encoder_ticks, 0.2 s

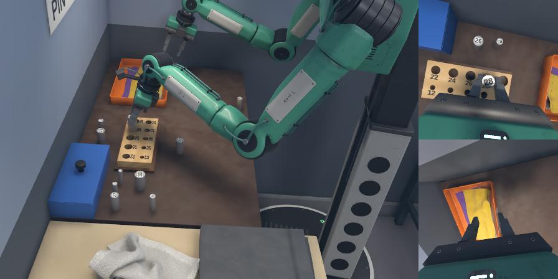R joints 20 14 -4 95 17 -95 85, 634 -302 125, 31 6 -95, -93 -18 -31, 45. L joints 26 6 -31 84 5 -86 41, 658 114 77, 37 6 -93, 19 -98 1, 27. Torso joints 796. Base. Camera 272 1252 899, 9 -80 -60, -98 -18 8
2271,2202,2002,3127,2242,968,3018,45,2346,2120,1693,3003,2102,1067,2512,27,796,0,0,2048

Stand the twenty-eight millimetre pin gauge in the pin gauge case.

2271,2202,2002,3127,2242,968,3018,45,2343,2120,1693,2997,2101,1076,2512,17,796,0,0,2048
